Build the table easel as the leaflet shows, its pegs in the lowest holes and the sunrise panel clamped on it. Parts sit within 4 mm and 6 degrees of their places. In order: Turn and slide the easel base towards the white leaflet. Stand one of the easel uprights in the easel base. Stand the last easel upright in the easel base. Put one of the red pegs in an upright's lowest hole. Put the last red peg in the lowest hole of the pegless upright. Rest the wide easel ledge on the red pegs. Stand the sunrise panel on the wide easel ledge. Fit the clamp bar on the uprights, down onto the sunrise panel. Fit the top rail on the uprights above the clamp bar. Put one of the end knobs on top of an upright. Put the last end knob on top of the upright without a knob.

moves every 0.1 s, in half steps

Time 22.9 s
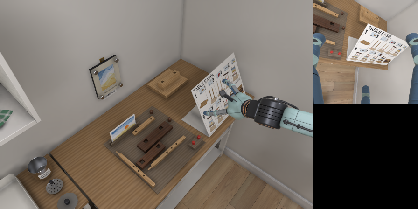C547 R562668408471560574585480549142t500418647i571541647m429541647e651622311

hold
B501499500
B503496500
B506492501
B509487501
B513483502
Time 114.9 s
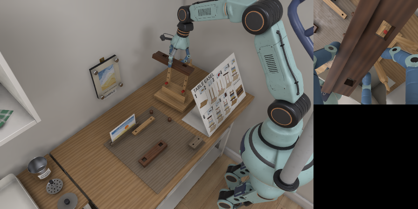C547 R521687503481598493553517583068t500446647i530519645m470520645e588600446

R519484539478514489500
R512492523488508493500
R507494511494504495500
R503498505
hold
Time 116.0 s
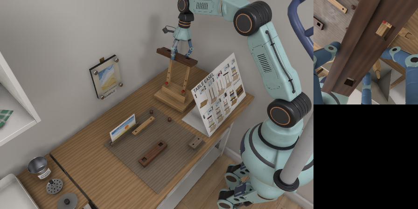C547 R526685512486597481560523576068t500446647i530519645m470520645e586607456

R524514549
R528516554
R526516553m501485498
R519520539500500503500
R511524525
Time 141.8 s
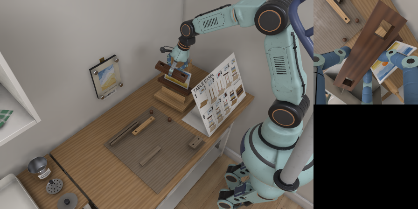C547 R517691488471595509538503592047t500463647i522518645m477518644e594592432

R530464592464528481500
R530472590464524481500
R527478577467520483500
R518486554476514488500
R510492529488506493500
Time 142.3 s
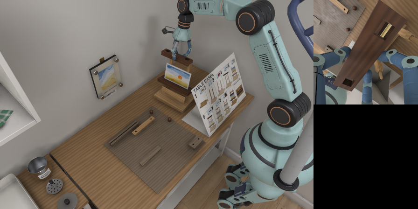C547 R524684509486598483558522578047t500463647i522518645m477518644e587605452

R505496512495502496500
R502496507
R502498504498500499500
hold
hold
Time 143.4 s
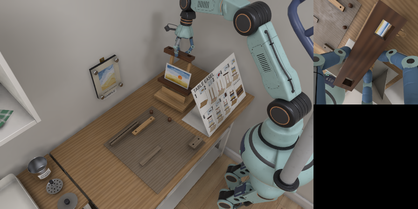C547 R528685517486597482558523578047t500463647i522518645m477518644e587609459

R523516550503500503500
R519520539
R512522526
R504526508
R498530499
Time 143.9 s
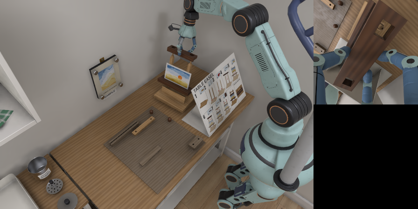C547 R532691526485597483558523578047t500463647i522518645m477518644e588613465

R497530495
R495530493
R495532493
R495536493
R494540492
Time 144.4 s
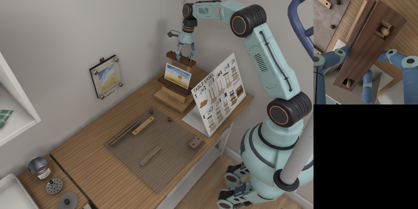C547 R531700524485597483558523578047t500463647i522518645m477518644e586615465

R494542492
R495536493
R495532493
R495524496
R500516497
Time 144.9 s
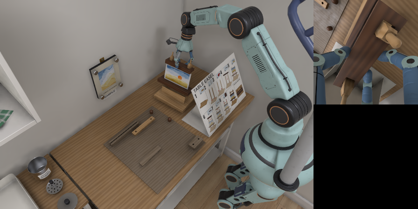C547 R530709523485597483558523578047t500463647i522518645m477518644e584617466

R500510497
R498506499
R500502500499500502500m505491498
hold
hold
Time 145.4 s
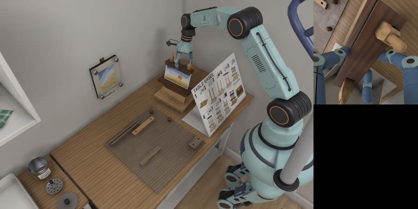C547 R530711522484597482558524578047t500463647i522518645m477518645e584617466

hold
Rt500507499i497495499m503495499
Rt500501500i499500500m501500500
Rt500498500i502501500m498501500
Rt500496500i504502500m496502500
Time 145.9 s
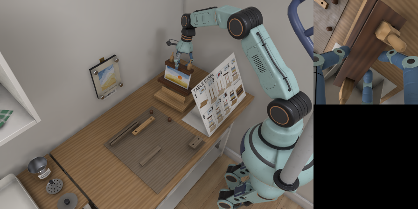C547 R530711522484597482558524578049t500461647i523519645m477519645e584617466

Rt500492500i512505501m488505501
Rt500493499i513504501m487504501
Rt500499499i510502501m490502501
Rt500502500
hold
Rm499500500
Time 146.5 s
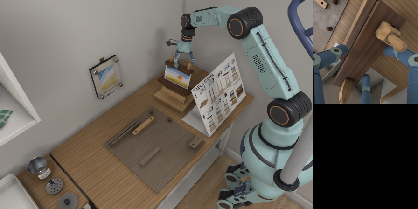C547 R530711522484597482558524578071t500456647i537522646m463522646e584617466

Ri501499500m499500500
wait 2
R502492501
R502480504
R505464507
R508452509
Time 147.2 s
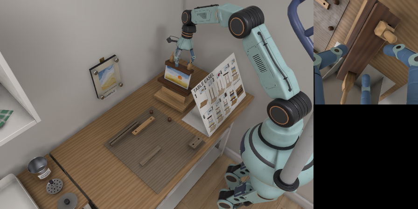C547 R530705523484597482558524578071t500456647i537521646m463522646e585616466

R510438510
R508432512
R505434507503500500500
R500442500507502501500t500505500i496498501m504497501
R485460480516502506500
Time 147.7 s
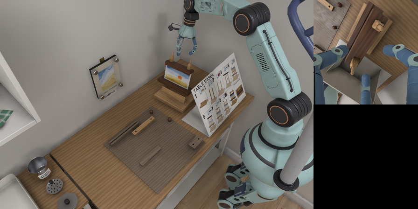C547 R531688525483598487559521578067t500459647i536521647m464521647e588611463

R472482459524500509500t500505500i496498500m504497500
R457506439533498514500t500502500i499499500m501499500
R449526427540498518500t500505499i494496499m506497499
R447540423539496519500t500503500i497498500m503499500
R449548424533494517500t500505499i494497499m506497499
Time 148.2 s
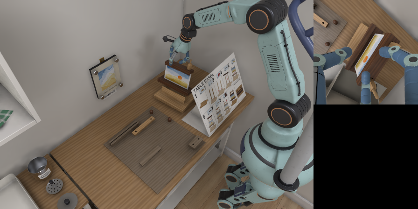C547 R519694508469593517555503584054t500465647i530517646m470518646e592597442

R451558431525490513500t500499500i500501500m499500500
R450564435518490510500t500499500i501501500m499500500
R450568438510488503500
R450570438503486500500
R452568439500486500500
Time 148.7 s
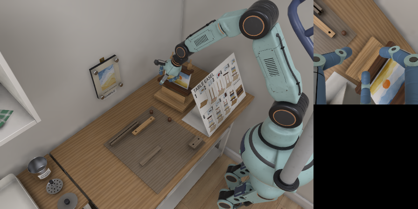C547 R506710492462590524546496588054t500465646i530518646m470517646e584598437

R453566440498488499500
R454566439497488495500
R452568439496486492500
R450568441492486485500
R450568441487486479500
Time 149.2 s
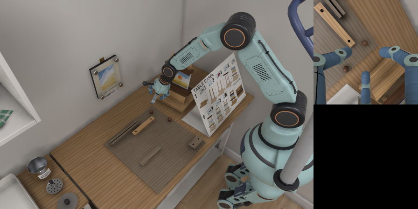C547 R492730473469594515534497594054t500465646i530518646m470517646e569609437

R450570441485486472500
R450570441486488467500
R455564447488490467500
R460556454490490471500
R473540467493492481500
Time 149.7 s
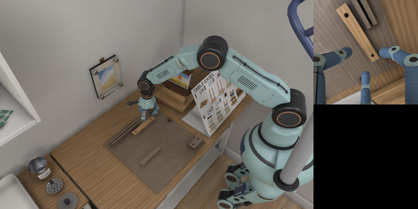C547 R481747459496600502523499597054t500465646i530518646m470517646e551630435

R485524480495496488500
R494510492498498493500
R497504497
R498502499
hold
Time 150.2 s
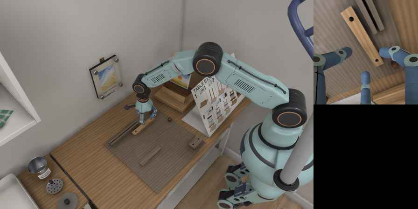C547 R480750457500600500522500598054t500465646i530518646m470517646e547637435

hold
hold
R500512500
R500526500
R500540500
R500550500
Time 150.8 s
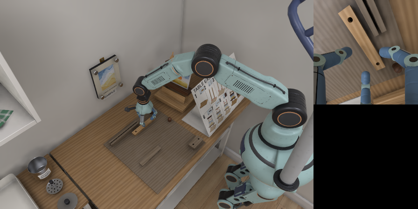C547 R480753457500600500522500598054t500465646i530518646m470517646e546640435

R501550498
R501542498t500505500i495497500m505497500
R500526500t500512500i490494500m510494500
R500516500t500512500i490494500m510494500
R500508500t500501500i498499500m502499500
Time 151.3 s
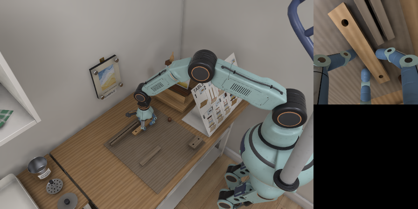C547 R480764456500600500522500598036t500475647i523514647m477513647e543646436

Rt500502499i495497498m505497498
Rt500506497i490494495m509496496
Rt500509497i488493495m511494495
Rt500509497i487492495m510495496
Rt500507498m509498497
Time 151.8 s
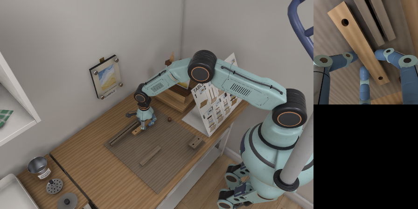C547 R480765456500600500522500598029t500478645i522513646m482507644e543646436

Ri486491494m508501498
Ri487492494
Rt500504498i488492495m507502498
R500498500m508502498
R500490500
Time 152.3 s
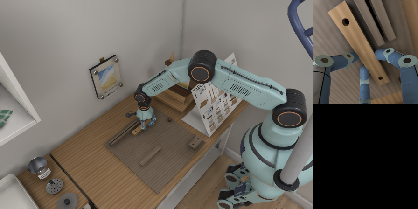C547 R480765456500600500522500598028t500479645i523513646m483508644e543646436

R500480500
R503462505499496504500i487491494m508503498
R508446512501490508500
R518438522506480515500
R527434530511472522500t500505498i487493494m507497497
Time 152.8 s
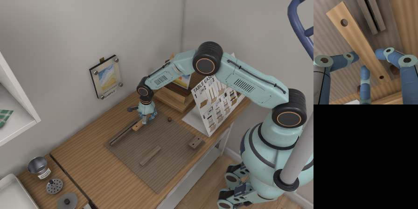C547 R481753459493600502513499599028t500479645i523513646m483509644e549635436

R533432538517468527500
R537430543521462528500
R537432546524460525500
R537430549527460520500i488492495m508501497
R538428552527460512500
